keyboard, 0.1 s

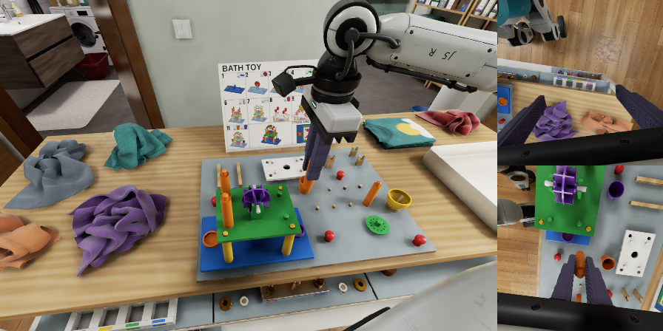R 131 323 333, 1 100 1, -12 -1 99, 18. L -407 166 20, 0 100 0, -91 0 -41, 128. Base. Head -24 43. Camera 520, 0 68 73, 100 0 0

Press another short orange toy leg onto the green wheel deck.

R> a17 r7 s5 x18
